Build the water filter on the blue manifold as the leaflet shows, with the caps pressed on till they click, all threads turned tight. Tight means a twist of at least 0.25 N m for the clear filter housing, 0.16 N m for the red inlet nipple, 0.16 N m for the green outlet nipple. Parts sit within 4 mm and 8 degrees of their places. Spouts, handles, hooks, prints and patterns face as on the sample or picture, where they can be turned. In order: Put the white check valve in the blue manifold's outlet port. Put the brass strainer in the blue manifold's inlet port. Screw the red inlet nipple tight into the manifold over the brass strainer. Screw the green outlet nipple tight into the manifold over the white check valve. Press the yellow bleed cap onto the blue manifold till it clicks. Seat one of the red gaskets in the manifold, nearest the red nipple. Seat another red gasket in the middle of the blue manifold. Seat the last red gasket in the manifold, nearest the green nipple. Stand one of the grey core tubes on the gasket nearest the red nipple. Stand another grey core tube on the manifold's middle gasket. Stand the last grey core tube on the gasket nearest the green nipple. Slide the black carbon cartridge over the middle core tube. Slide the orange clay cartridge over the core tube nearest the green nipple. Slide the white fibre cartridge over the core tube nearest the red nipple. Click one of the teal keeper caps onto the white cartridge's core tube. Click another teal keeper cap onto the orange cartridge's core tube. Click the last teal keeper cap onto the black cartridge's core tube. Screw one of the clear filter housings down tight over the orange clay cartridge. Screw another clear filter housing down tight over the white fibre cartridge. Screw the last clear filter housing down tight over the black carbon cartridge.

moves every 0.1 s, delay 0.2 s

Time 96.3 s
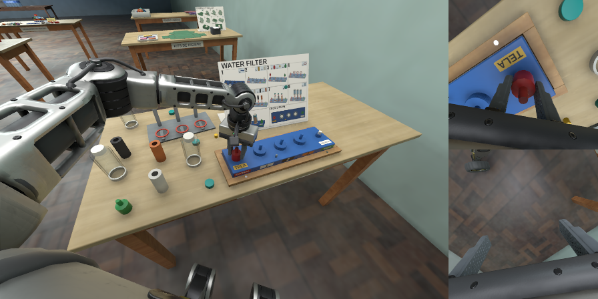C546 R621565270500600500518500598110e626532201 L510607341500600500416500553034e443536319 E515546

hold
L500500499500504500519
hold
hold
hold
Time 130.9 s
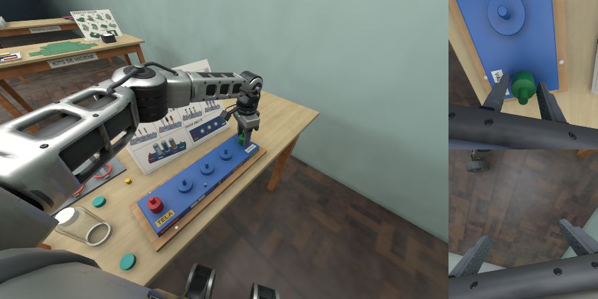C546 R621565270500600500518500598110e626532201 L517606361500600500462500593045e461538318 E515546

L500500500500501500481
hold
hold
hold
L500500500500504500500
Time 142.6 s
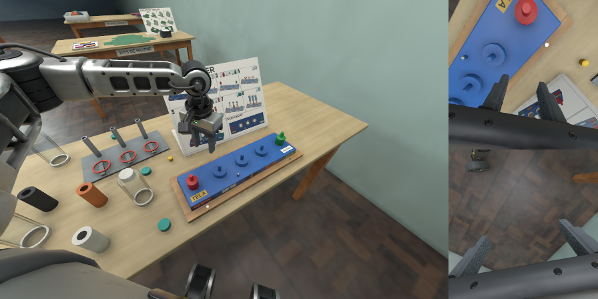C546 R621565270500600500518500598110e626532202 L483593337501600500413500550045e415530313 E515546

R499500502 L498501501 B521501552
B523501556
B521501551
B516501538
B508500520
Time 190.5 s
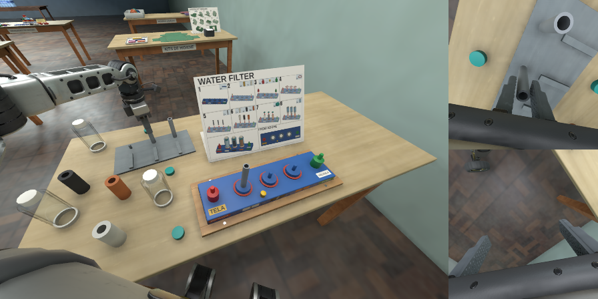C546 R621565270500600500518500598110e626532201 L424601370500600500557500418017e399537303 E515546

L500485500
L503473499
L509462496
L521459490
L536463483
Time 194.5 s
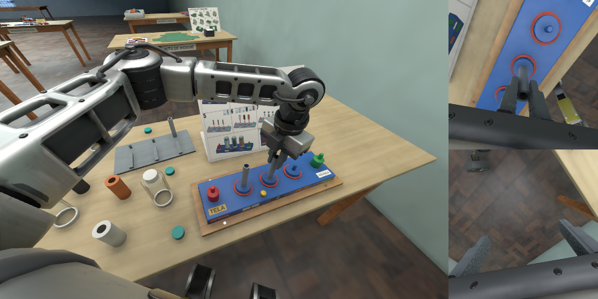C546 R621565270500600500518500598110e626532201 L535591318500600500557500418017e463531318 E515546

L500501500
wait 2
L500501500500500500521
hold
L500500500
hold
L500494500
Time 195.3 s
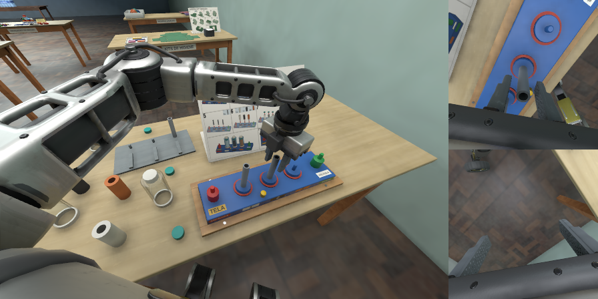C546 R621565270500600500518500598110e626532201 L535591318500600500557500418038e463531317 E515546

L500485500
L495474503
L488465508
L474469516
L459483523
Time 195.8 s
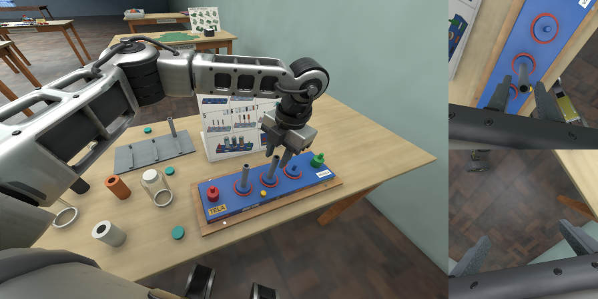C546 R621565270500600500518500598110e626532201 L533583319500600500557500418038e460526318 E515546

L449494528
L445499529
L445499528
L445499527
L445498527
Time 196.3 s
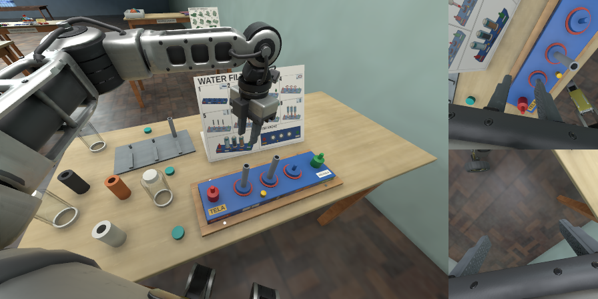C546 R621565270500600500518500598110e626532201 L509576333500600500557500418038e435525318 E515546

L445498527
L446499528e464499487
L447499530
L448499533
L450500536
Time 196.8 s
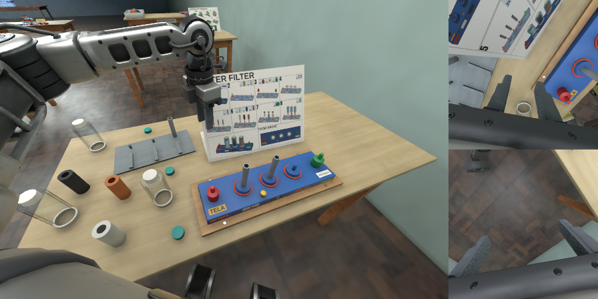C546 R621565270500600500518500598110e626532201 L479575348500600500557500418038e414525312 E515546

L453501538
L455503541
L461511540
L470524536
L480529528
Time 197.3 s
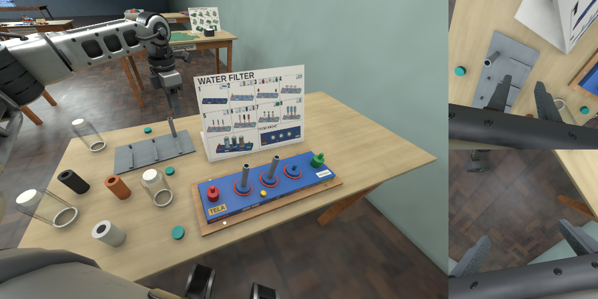C546 R621565270500600500518500598110e626532201 L453576369500600499558499418038e411527311 E515546

L488526518
L495517509
L499508504
hold
hold
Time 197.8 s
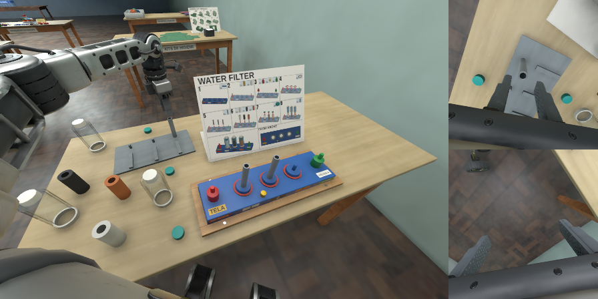C546 R621565270500600500518500598110e626532201 L444587379500600500557500418038e416532313 E515546

hold
L501506499
L501514498
L501522499
L500526500
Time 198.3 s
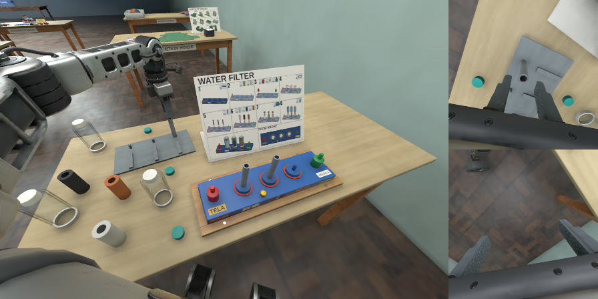C546 R621565270500600500518500598110e626532201 L445590379500600500557500418038e415533313 E515546

L500523500
L500518500
L500510500
hold
hold
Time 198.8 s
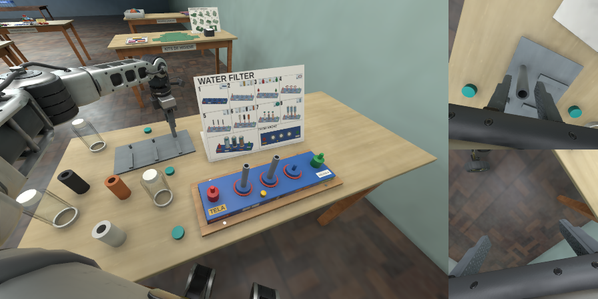C546 R621565270500600500518500598110e626532201 L445601379500600500557500418038e416538313 E515546

L501499500500500500472
hold
hold
hold
L500498500
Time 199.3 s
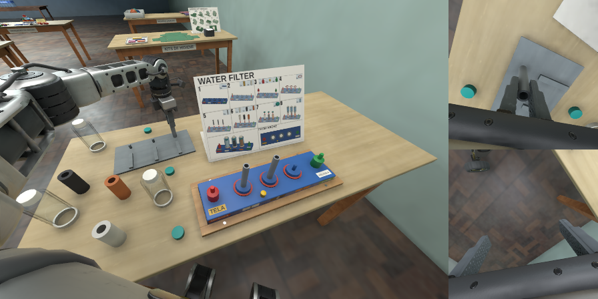C546 R621565270500600500518500598110e626532201 L445601379500600500557500418017e416538313 E515546

L500489500
L500477499
L502463494
L506453488
L514451476e486475492
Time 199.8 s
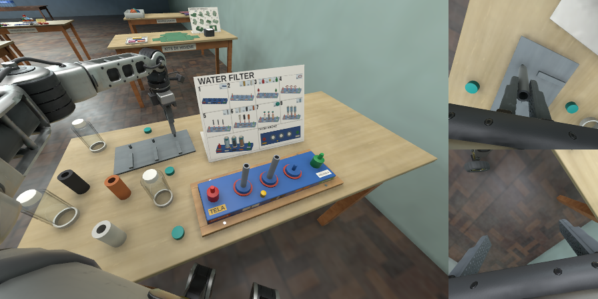C546 R621565270500600500518500598110e626532201 L445594378500600500558500418017e415536313 E515546

L521457464e483480490
L531475456e486489491
L539491453
L546500456
L551502461
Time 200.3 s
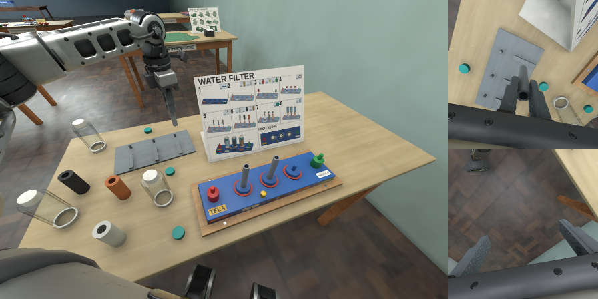C546 R621565270500600500518500598110e626532201 L459574359500600501557501418017e407526309 E515546

L556504467
L559504472
L561504478
L562504482
L563504485e552497512
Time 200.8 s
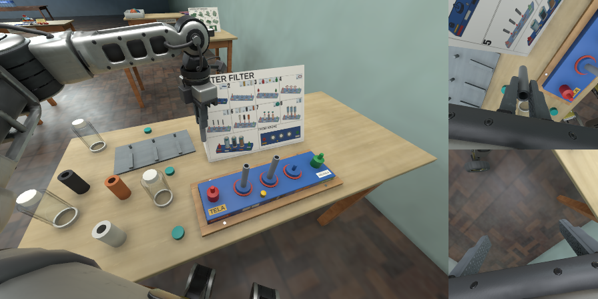C546 R621565270500600500518500598110e626532201 L489575342499600500557500418017e422525315 E515546

L563503487e555497508
L563503489e557497503
L564503489e559499498
L563503488e560500493
L562503487e560502487
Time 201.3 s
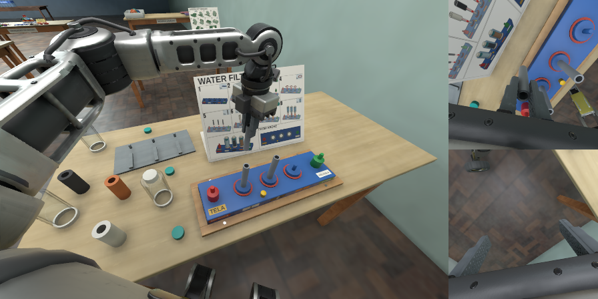C546 R621565270500600500518500598110e626532201 L524577334499600499558500418017e454524318 E515546

L559504485e558503482
L553505484e552505479
L539507487
L525509491
L512507497
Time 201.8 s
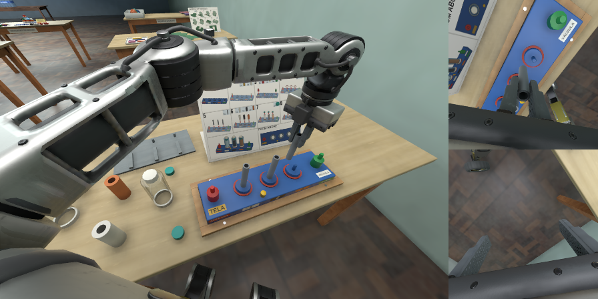C546 R621565270500600500518500598110e626532201 L553580326499600499557500418017e483526309 E515546

hold
hold
L499499500
hold
L500500500
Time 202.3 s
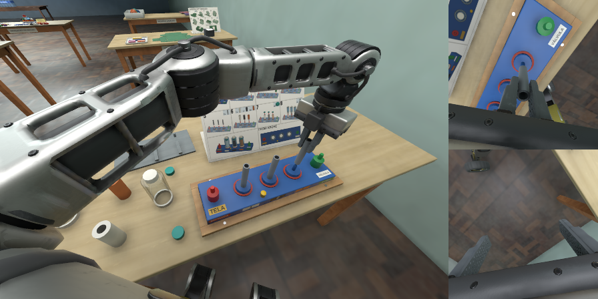C546 R621565270500600500518500598110e626532201 L556581325500600500557500418017e486527307 E515546

L500505500
L499510501501500499500
L499512501
L500513500
L500514500
L500514500
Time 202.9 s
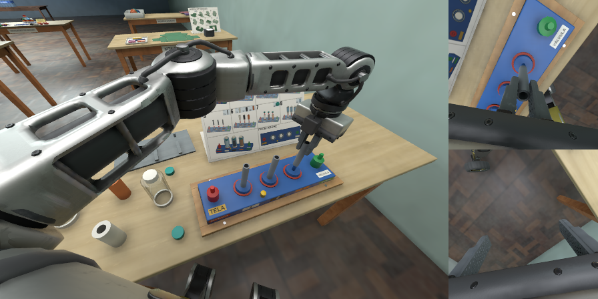C546 R621565270500600500518500598110e626532201 L556585325501600501558500418017e485530308 E515546

L499516500
L500516500
L500511500
hold
L499503500
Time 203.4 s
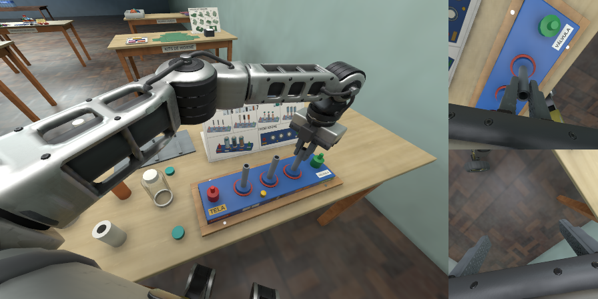C546 R621565270500600500518500598110e626532201 L556591325501600501558500418017e485532308 E515546

L499501500
hold
hold
L500500500499500500539
hold
hold
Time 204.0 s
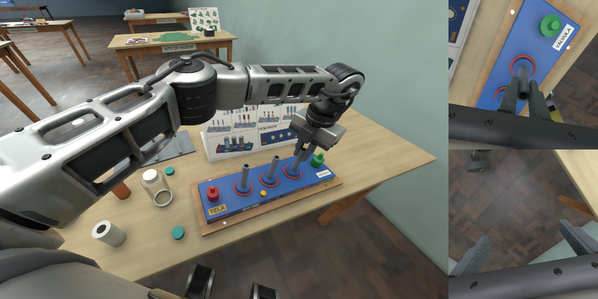C546 R621565270500600500518500598110e626532201 L556590325501600501558500418017e485532308 E515546

hold
L499495500
L499485500
L493474500
L482468499500499501500
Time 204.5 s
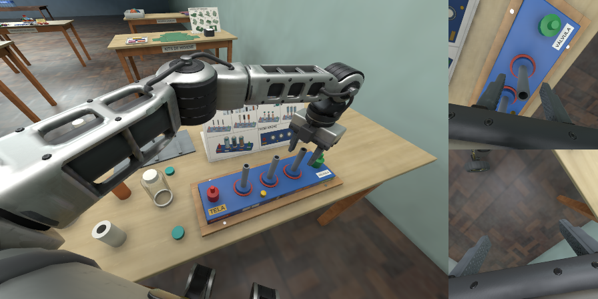C546 R621565270500600500518500598110e626532201 L556589325501600500558499418056e485530308 E515546

L465473498500498501500
L449488497500497500500
L439499497500496500500
L436502496500495500500
L436502496499495500500
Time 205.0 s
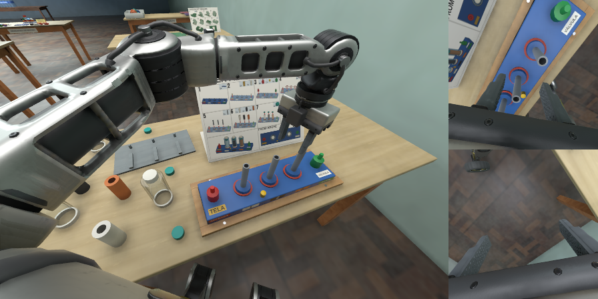C546 R621565270500600500518500598110e626532201 L538578324501600501560500420056e462524317 E515546

L436503496499495501500
L436503496499494501500
L436503496499494501500
L436503496500494501500
L436504496500493501500
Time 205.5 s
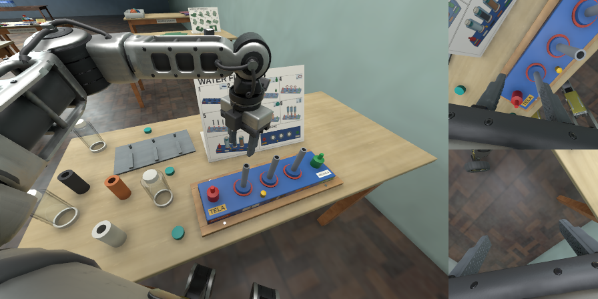C546 R621565270500600500518500598110e626532201 L503578322501600501568500427056e427525317 E515546

L437504496499493501500
L437504496499493500500
L436503496499493500500
L436503496499494501500
L437503496500494501500
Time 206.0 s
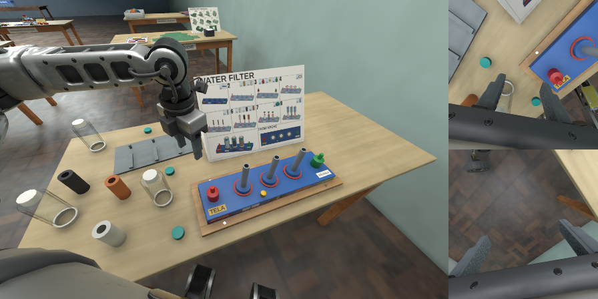C546 R621565270500600500518500598110e626532201 L469580320501600501577500436056e395529300 E515546

L437503497500493501500
L437505497500493501500
L437507496500494501500
L437508496500494500500
L438509496500494500500
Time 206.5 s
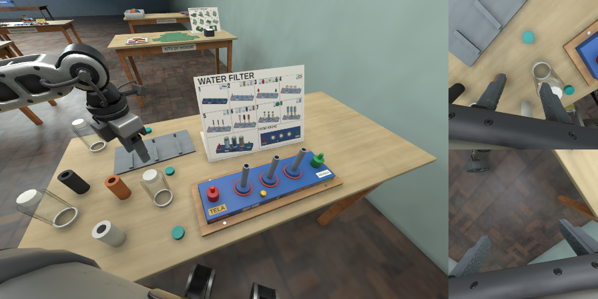C546 R621565270500600500518500598110e626532201 L434582318500600501584500446056e376533271 E515546

Re499500500 L438510496499495501500e491507458
L438510497500496501500
L440510497500496501500
L444510496500496501500
L454511497500497501500
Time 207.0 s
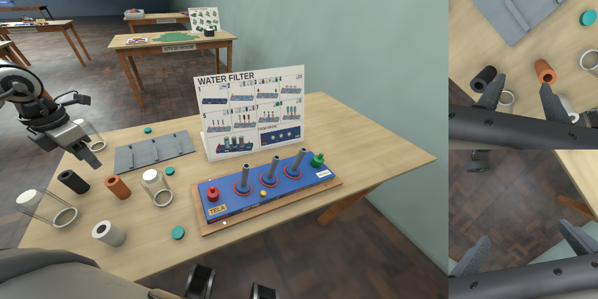C546 R621565270500600500518500598110e626532201 L400587316500600500589500454056e371535249 E515546

L467512498e500502490
L481510499500499500500e500503495
Le500501498
hold
hold
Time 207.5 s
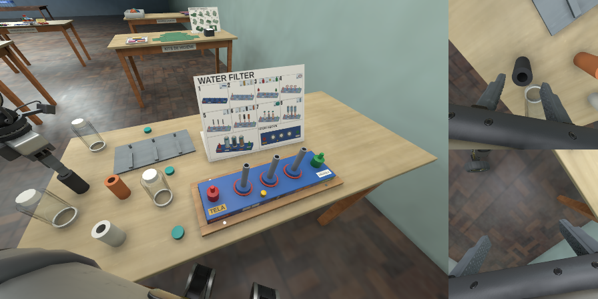C546 R621564270500600500518500598110e626532201 L382592315500600500591500458056e371535244 E515546

hold
L501507500
L501515500
L501522500
L500526500
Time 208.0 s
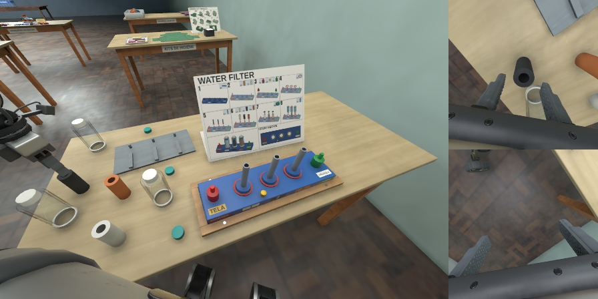C546 R621565270500600500518500598110e626532201 L382594315500600500591500458056e371535244 E515546

L500524500
L500518500
L500510500
L500503500
hold
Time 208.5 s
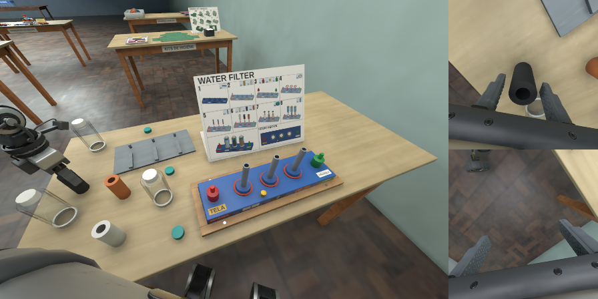C546 R621565270500600500518500598110e626532201 L382606315500600500591500458056e371534246 E515546

hold
L500499500500500500477
hold
hold
hold
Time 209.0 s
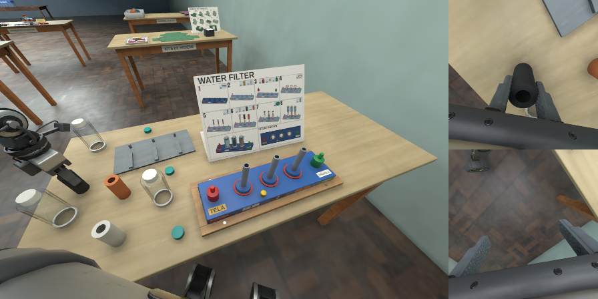C546 R621565270500600500518500598110e626532201 L382606315500600500591500458035e371534246 E515546

L502495500500501500497e501504499
L505486500
L513475500501502500500
L526467500501503500500
L537462500501505499500
L544460500501506498500
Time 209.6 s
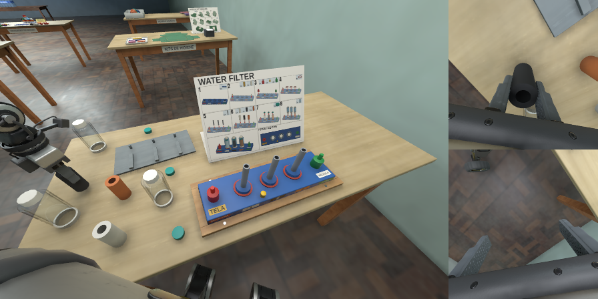C546 R621565270500600500518500598110e626532201 L386599315500600501590500456035e371536245 E515546

L549463500502507498500e501502517
L554469500502508499500
L557473500503508498500
L559477500503509497500
L559480500502510497500
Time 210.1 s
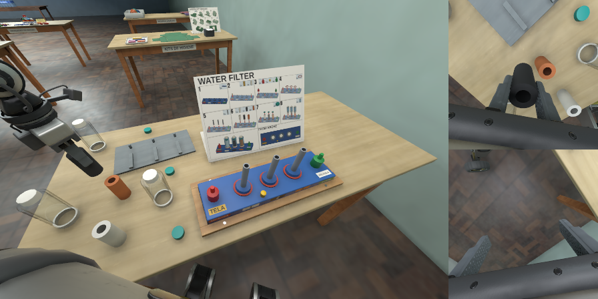C546 R621565270500600500518500598110e626532201 L413579315502600505583501445035e372535255 E515546

L560481501502510497500
L561484501503510497500
L562490500503510497500e523486549
L563495499502510497500e530485551
L563497500502510497500e536485550
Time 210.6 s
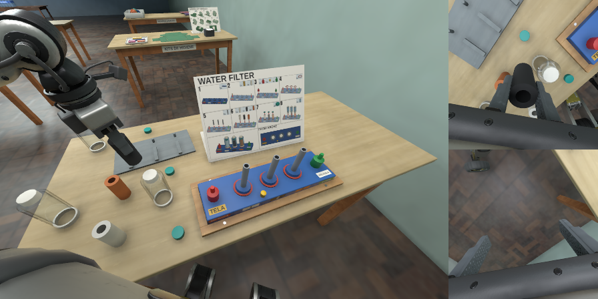C546 R621565270500600500518500598110e626532201 L445569315508599509572500430035e380529280 E515546

L564498500502510497500e540487548
L564497501502509497500e544487544
L563497500502509496500
L563498500502509496500
L564497500502508497500
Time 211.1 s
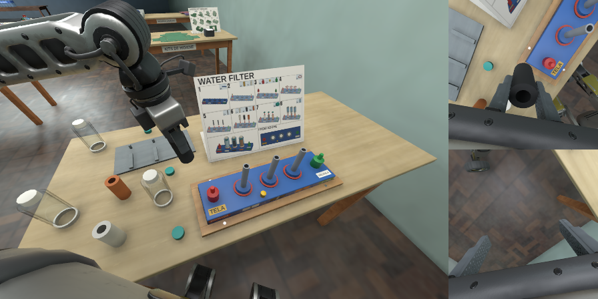C546 R621565270500600500518500598110e626532201 L480567314514598510558500418035e403522305 E515546

L564497501502507497500
L561498501502507497500
L557499501501506497500
L548501501501504498500e542497507
L534505501501502499500e531498503
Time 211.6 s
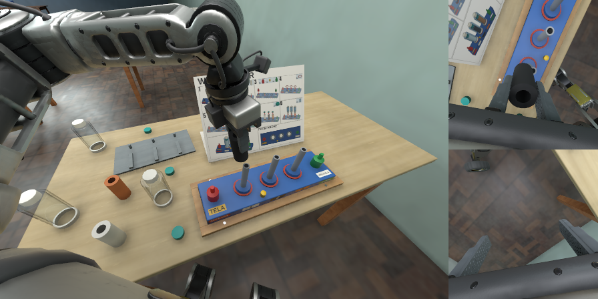C546 R621565270500600500518500598110e626532201 L511566314520597511546500411035e428519316 E515546

L519506502501501499500
L507504502
hold
hold
hold
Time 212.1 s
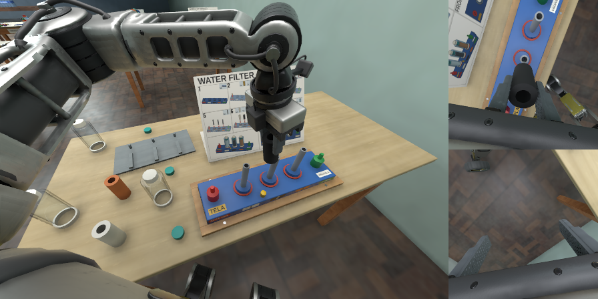C546 R621565270500600500518500598110e626532201 L527568314522597511542500409035e443519318 E515546

hold
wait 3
L505502504
L510504507
L511505506
L508505504
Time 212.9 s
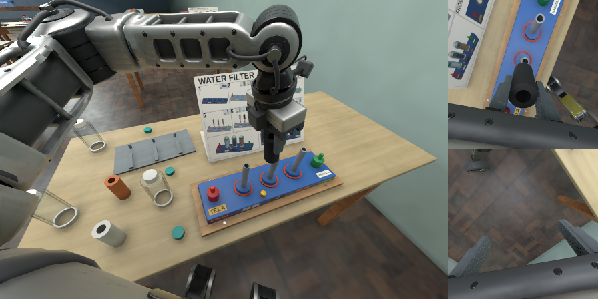C546 R621565270500600500518500598110e626532201 L528568315522597511543500410035e444519318 E515546

L505503503
L505502502
L504501502
L503500501
L503500501499500503500
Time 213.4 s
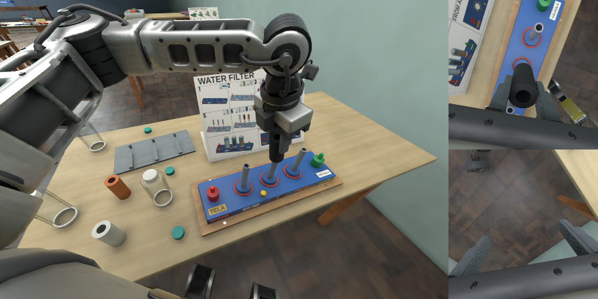C546 R621565270500600500518500598110e626532201 L532570317522597511543500410035e448521318 E515546

L503500502497500506500
L504501502496500508500
L504501502496500509500
L503502501496500509500
L502503501496500508500
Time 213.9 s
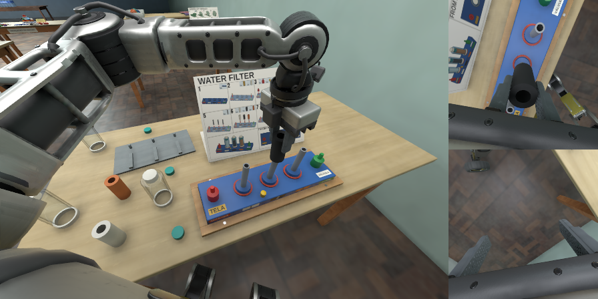C546 R621565270500600500518500598110e626532201 L534571318511599505543500410035e456520318 E515546

L501505501497500506500
L501507501498500504500
L500506500
hold
hold
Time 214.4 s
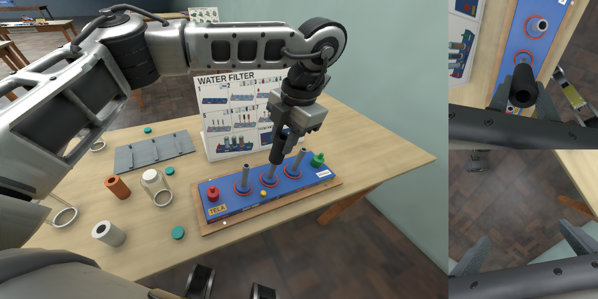C546 R621565270500600500518500598110e626532201 L534573318501600500543500410035e462520317 E515546

hold
L500507500
L500514500
L500522500
L500527500500500501500
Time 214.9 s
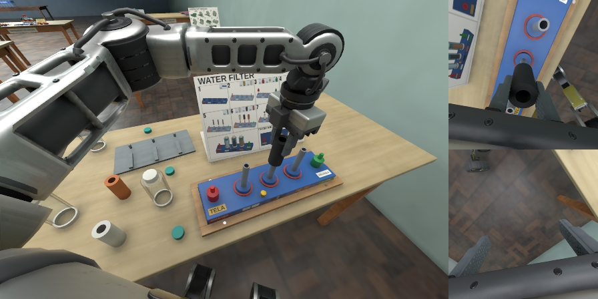C546 R621565270500600500518500598110e626532201 L534577318501600500542500409035e462522317 E515546

L500530499
L500529499
L500524499
L500517500
L500509500
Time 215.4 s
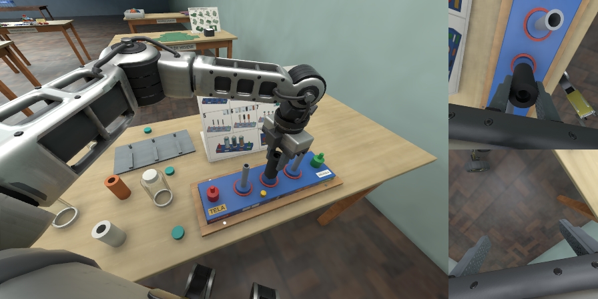C546 R621565270500600500518500598110e626532201 L534592318500600500543500409035e462530317 E515546

hold
hold
L500500500500500500521
hold
hold
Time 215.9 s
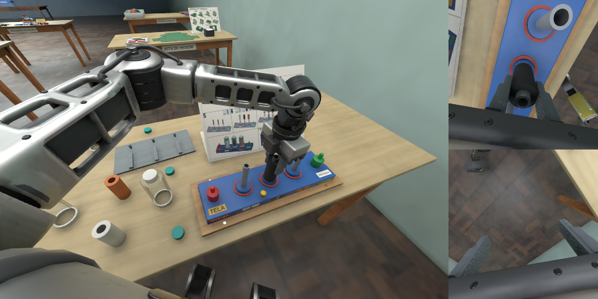C546 R621565270500600500518500598110e626532201 L534594318500600500543500409037e463531318 E515546

hold
L500495500
L500485500
L494473500
L484464499
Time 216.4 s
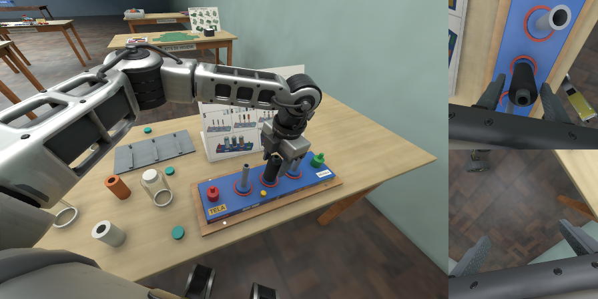C546 R621565270500600500518500598110e626532201 L534591318500600500543500410056e462530317 E515546

L468468498
L451482496
L440494496
L436500496
L436501496e438500490
